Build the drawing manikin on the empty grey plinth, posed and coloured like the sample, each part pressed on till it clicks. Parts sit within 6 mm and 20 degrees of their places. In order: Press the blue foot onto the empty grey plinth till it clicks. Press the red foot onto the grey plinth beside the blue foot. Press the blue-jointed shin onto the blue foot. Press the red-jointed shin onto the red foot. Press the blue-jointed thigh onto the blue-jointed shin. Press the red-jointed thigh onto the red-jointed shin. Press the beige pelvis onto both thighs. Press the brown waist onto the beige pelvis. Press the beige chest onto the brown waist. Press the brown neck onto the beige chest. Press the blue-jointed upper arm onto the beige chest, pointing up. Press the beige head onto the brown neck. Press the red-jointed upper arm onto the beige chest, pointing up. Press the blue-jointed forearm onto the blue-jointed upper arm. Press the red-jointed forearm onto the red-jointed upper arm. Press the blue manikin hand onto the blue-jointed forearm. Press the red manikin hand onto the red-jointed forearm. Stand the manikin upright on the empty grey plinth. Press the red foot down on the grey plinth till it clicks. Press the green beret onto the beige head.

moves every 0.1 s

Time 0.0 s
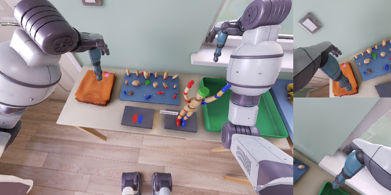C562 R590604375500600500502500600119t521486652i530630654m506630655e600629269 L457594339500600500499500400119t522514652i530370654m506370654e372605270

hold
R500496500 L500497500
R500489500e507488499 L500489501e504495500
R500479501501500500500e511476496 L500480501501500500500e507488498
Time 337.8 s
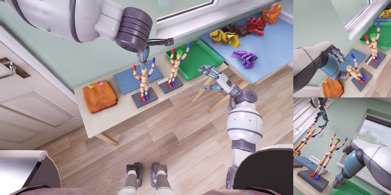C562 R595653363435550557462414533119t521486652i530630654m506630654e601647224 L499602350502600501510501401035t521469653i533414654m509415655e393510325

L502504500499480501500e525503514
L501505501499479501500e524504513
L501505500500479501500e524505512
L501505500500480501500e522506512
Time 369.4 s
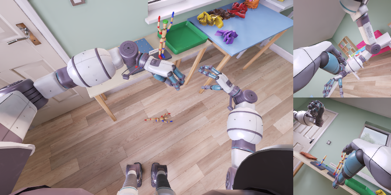C562 R595653363435550557462414533119t521486652i530630654m506630654e601647224 L538612323569570479440571538000t521448653i534436654m509434654e387600302

L503495497494493490500e501532472
L501495498494492490500e502531470
L500495498494492490500e502531469
L498495498494492491500e503530467
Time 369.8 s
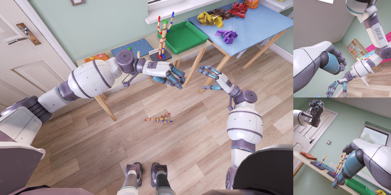C562 R595653363435550557462414533119t521486652i530630654m506630654e601647224 L539610323579558481447581525000t521448653i534436654m509434654e388612290

L497495498494493491500e504530466
L495494498495492490500e504528465
L494497498494492490500e503527463
L491498499494492491500e503525462
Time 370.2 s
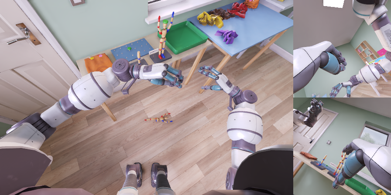C562 R595653363435550557462414533119t521486652i530630654m506630654e601647224 L537608322587547485454588514000t521448653i534436654m509434654e389624276

L489497501495491491500e504523461
L487499501495491492500e504522460
L486500501494491492500e504521459
L484501502494490493500e504518459
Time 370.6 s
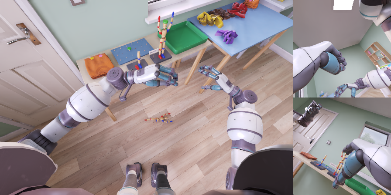C562 R595653363435550557462414533119t521486652i530630654m506630654e601647224 L532606323593535494465594501000t521448653i534436654m509434654e390632261

L482504502494490494500e503516457
L481504502495490494500
L479505502495490494500
L478507502494489495500
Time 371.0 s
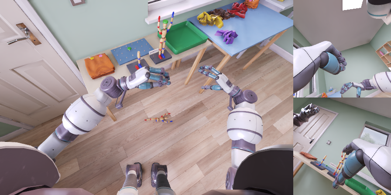C562 R595653363435550557462414533119t521486652i530630654m506630654e601647224 L523608325596528505473596489000t521448653i534436654m509434654e390638244

L477508501494490496500e504509456
L476508500495490496500e506508456
L476509500495490496500
L475510500495490497500
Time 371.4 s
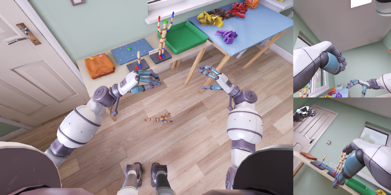C562 R595653363435550557462414533119t521486652i530630654m506630654e601647224 L513611326596524517480595478000t521448653i534436654m509434654e391640227

L474511499495490498500
L473512498495490498500
L474512497495490498500
L474512496495491499500
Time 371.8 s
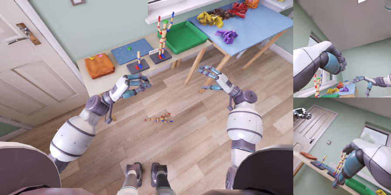C562 R595653363435550557462414533119t521486652i530630654m506630654e601647224 L502615325593523528486594469000t521448653i534436654m509434654e392640210

L474511496495491500500
L474511496496491500500
L475512495496491500500
L476512494496492500500
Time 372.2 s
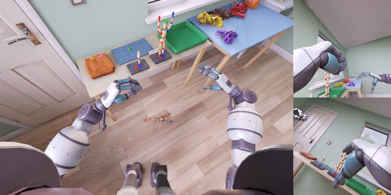C562 R595653363435550557462414533119t521486652i530630654m506630654e601647224 L491620324589526538490592461000t521448653i534436654m509434654e393638196

L476511493496492500500
L477510493496493501500e500491472
L478510493496493501500e498490475
L479509493497494501500
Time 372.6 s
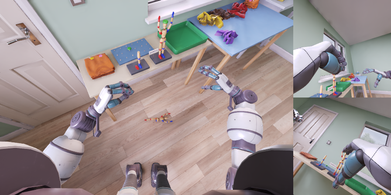C562 R595653363435550557462414533119t521486652i530630654m506630654e601647224 L483624321585528544493590456000t521448653i534436654m509434654e393634185

L480509493497494501500
L482508493497494501500
L483507493497495501500
L484506493498495501500e499490483
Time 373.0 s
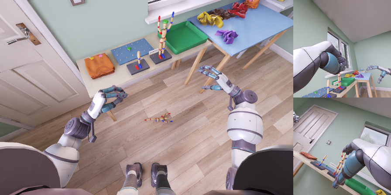C562 R595653363435550557462414533119t521486652i530630654m506630654e601647224 L475627319581532549495588452000t521448653i534436654m509434654e394631175

L485506494498496501500e497490485
L486506494498496502500e500492486
L488505495498497501500
L490504495498497501500
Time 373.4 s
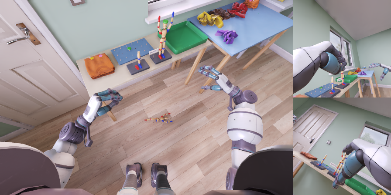C562 R595653362435550557462414533119t521486652i530630654m506630654e601647224 L469630316577535553496586449000t521448653i534436654m509434654e394627169

L491503496
L493504496499498501500
L494503498499498501500
L496501499
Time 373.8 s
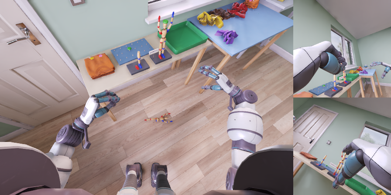C562 R595653363435550557462414533119t521486652i530630654m506630654e601647224 L465631315575537555497585448000t521448653i534436654m509434654e394626166

L498500499
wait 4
Ri502500500m501500500
Ri503500500m502500500
Ri503500500m503500500
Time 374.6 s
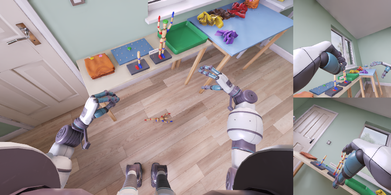C562 R595653363435550557462414533119t521486652i531629654m506630654e601647224 L465631315575537555497585448000t521448653i534436654m509434654e394625165

hold
hold
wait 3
R499501500
R496503500498499499500
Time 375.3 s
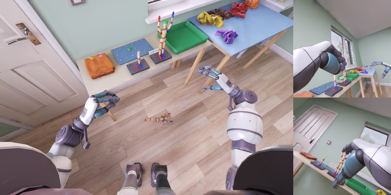C562 R595653363435550557462414533119t521486652i533629654m509630654e601647224 L465631315575537555497585448000t521448653i534436654m509434654e394625165

R490506501495498499500e500499502
R484509502492497498500e500499504
R479512502490496497500e499500505
R474516502487495496500e501500506
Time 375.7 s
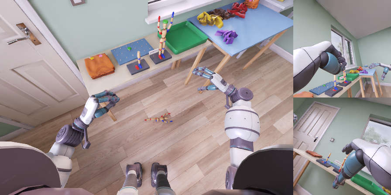C562 R588658363434559547458419542119t521486652i533629654m509630654e601647225 L465631315575537555497585448000t521448653i534436654m509434654e395626166

R470518502485494495500e501500507
R467520501483494493500e501499508
R466523500481495492500e501499508
R465525500480497491500e501499508
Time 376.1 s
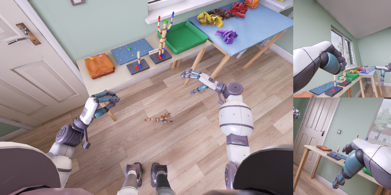C562 R574668363438574525447436557119t521486652i533629654m509630654e601647228 L465631315575537555497585448000t521448653i534436654m509434654e394626166

R465527499480498489500e501499508
R465526498480500488500e501499509
R467525498480502487500e501498510
R469525498481504486500e500499510
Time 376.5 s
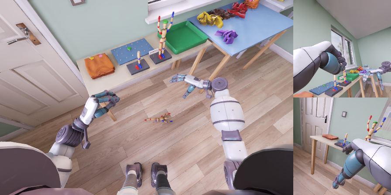C562 R561680361451587502440465572119t521486652i533629654m509630654e602647232 L465631315575537555497585448000t521448653i534436654m509434654e395626166

R472523499483506485500e500499510
R474522499485508484500e501499510
R477518501488509484500e501498510
R479516501491511484500e501498509
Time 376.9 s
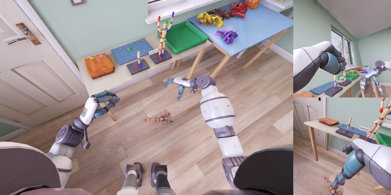C562 R552688361468594488443491582119t521486652i533629654m509630654e602646237 L465631315575537555497585448000t521448653i534436654m509434654e395625166

R481513503494512485500e501498509
R483510504496513486500e501498509
R484506506499513487500e500498509
R485504506501512488500e500498507
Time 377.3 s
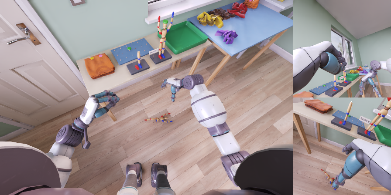C562 R545693363487598485461508592119t521486652i533629654m509630654e602645241 L465631315575537555497585448000t521448653i534436654m509434654e395626166

R485501507503511490500e501499507
R487499506505511492500e501499506
R488498506505510493500e501499504
R489495506506508495500e501498505
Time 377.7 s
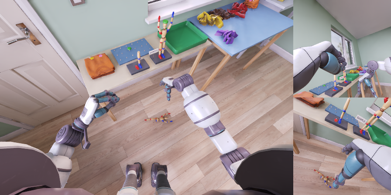C562 R541693366496600492476507597119t521486652i533629654m509630654e602645243 L465631315575537555497585448000t521448653i534436654m509434654e394626166

R490495505506507496500e501498504
R492496504505506497500e501499503
R494496504504504498500e501499503 L500500500
R496498502503503499500e501500502
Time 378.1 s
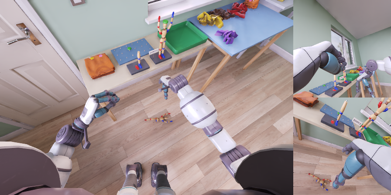C562 R538691368499600498483502599119t521486652i533629654m509630654e602644245 L465631315575537555497585448000t521448653i534436654m509434654e395626166

R497499501
hold
hold
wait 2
R500502499 L500502499499500500500
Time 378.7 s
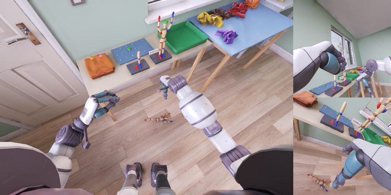C562 R537691368499600500484500599119t521486652i533629654m509630654e602644245 L465631315575537555497585448000t521448653i534436654m509434654e394625165

R500508497e497506497 L500506499e513507495
R500514496499500499500e495513495 L500512499499500500500e527515492
R500520495e495521495 L500517499e533521492
R501520498500500500500e496525497 L500519499499500500500e531523494
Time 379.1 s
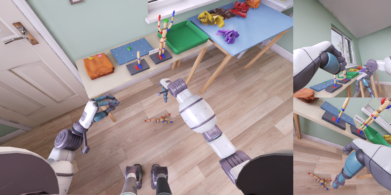C562 R537693361500600499484501599119t521486652i533629654m509630654e601644239 L465632309575538554496584446000t521448653i534436654m509434654e403626159

R500525499e495529497 L500523499e531526495
R500526501500500500500e494530498 L500526500e533528497
R499526501e494529498 L500527501e533529499
R500523500e495528498 L500525501e526526499
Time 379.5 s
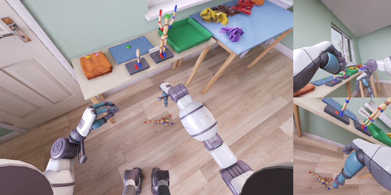C562 R537693353500600498484502599119t521486652i533629654m509630654e599645229 L465632301575538554497584445000t521448653i534436654m509434654e416625149

R500521501e497527499 L500521500e518524500
R500520501e497527500 L500520500e514523500
R500520501e497527500 L500521501e515524500
R500519501e497526499 L500520501e514524501
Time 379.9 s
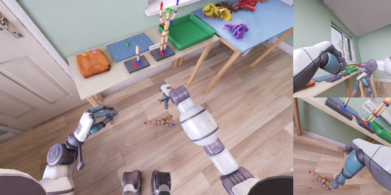C562 R537690348500600498484502599119t521486652i533629654m509630654e597644224 L465630296575538554497584446000t521448653i534436654m509434654e422624144

R500520501e497525499 L500520501e513523501
R500520501e497524499 L500520500e512522500
R500519501e497524499 L500520500501500500500e512522501
R500519501e498524499 L500519500e510522501
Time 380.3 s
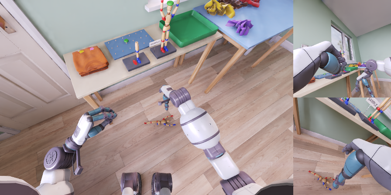C562 R537688345500600498484502599119t521486652i533629654m509630654e596644220 L465628292575538554496584446000t521448653i534436654m509434654e427623140

R500520501e497524499 L500520501e511523501
R500520501501500500500e498523499 L500520501e511523501
R500521501e497523498 L500521501e511522502
R500520501e497522499 L500521500e510521501
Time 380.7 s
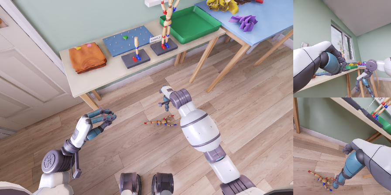C562 R537686343500600499484501599119t521486652i533629654m509630654e595644217 L465626290575538554496584446000t521448653i534436654m509434654e432622138

R500521500e497522499 L500521500e511521502
R500521501e497522499 L500521501e511521502
R500522501e496522499 L500522501e510521502
R500520501e496522499 L500521500e510521502
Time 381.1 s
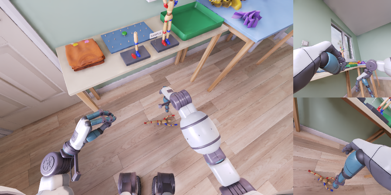C562 R537686341500600499484501599119t521486652i533629654m509630654e593644214 L465626288575538554496584446000t521448653i534436654m509434654e436622137

R500521501e497522499 L500521500e510521502
R500521501e497522499 L500521501e510521502
R500521500e497522499 L500521501501500500500e509521502
R500521500e496522498 L500521500e510521502
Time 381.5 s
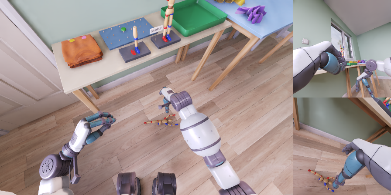C562 R537685339500600499484501599119t521486652i533629654m509630654e592644212 L465626286575537554497585447000t521448653i534436654m509434654e440622136

R500521500e496522498 L500521500e511521503
R500519501e496522498 L500519501e511521503
R500515501e496522499 L500516501e509520502
R500510501501500500500e496517499 L500511500e509515502
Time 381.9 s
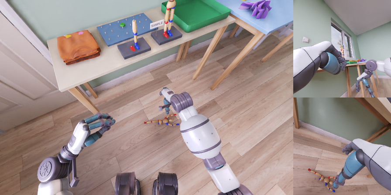C562 R537684337500600499484501599119t521486652i533629654m509630654e590644209 L465624284575537554497585447000t521448653i534436654m509434654e445621135

R500505501e496509499 L500506500e509509502
R500501501
hold
L500501500
hold
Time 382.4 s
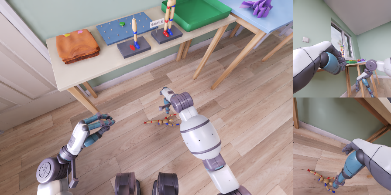C562 R537683337500600500484500599119t521486652i533629654m509630654e590645209 L465624284575537554497585447000t521448653i534436654m509434654e447622135

hold
R500502500 L500502500e497500499
R500506499e497506499 L500505500e487500497
R500511499e495511498 L500510500e478502495
R499517499e495517498 L500516500e474505495
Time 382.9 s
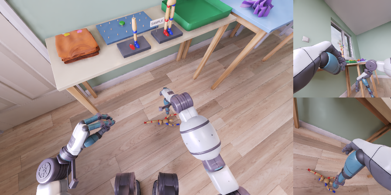C562 R537683336500600500484500599119t521486652i533629654m509630654e588645208 L465624283575537554496585447000t521448653i534436654m509434654e442621133

R500521500e496521498 L500521500e475509495
R500526499499501500500e496524498 L500525500e477511496
R501529499e495524498 L500529499e480512498
R500526500500500500500e496523498 L500527500e484513499
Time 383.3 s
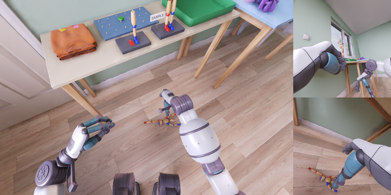C562 R537684333500600499485501599119t521486652i533629654m509630654e587646205 L465624281575537554497585447000t521448653i534436654m509434654e432617130

R500523500e497523498 L500523500e487513499
R500522500e498523499 L500521500e488514500
R500523500e498524499 L500522500499500500500e488514500
R500523500e498524500 L500523500e489515500
